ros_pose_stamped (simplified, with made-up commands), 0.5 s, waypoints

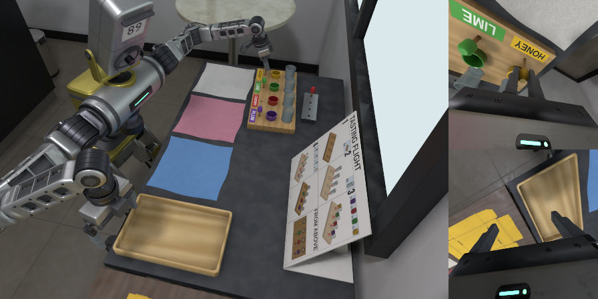R 305 -381 982, 0 0 -100, 0 100 0, 110. L 330 623 855, 26 16 -95, -52 85 0, 19. Base. Camera 697 -627 1665, -28 62 -73, 90 43 1
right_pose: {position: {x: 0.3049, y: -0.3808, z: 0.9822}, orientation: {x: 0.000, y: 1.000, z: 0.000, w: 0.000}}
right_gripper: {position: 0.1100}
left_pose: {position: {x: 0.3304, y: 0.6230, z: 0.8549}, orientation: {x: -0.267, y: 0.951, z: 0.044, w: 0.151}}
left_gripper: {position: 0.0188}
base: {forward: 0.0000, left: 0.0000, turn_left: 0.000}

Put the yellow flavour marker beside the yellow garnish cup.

right_pose: {position: {x: 0.3049, y: -0.3807, z: 0.9823}, orientation: {x: 0.000, y: 1.000, z: 0.000, w: 0.000}}
left_pose: {position: {x: 0.3304, y: 0.6230, z: 0.8509}, orientation: {x: -0.267, y: 0.951, z: 0.044, w: 0.150}}
left_gripper: {position: 0.0000}
